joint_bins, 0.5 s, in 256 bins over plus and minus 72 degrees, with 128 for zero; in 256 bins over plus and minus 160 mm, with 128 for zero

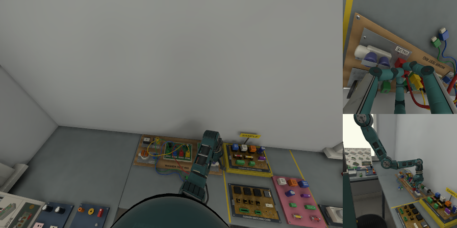R joints 27 22 79 -22 -91 -111, 459 -197 54, 6 27 -96, 13 95 28, 6, tips 0 1 143, 14 8 151, -14 8 151. Torso joints 751. Base. Camera 107 -1 845, 67 -2 -74, -2 -100 0

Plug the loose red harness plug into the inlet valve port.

128 128 127 128 129 128 19 128 128 128 128 128 128 128 128 128 128 128 128 128
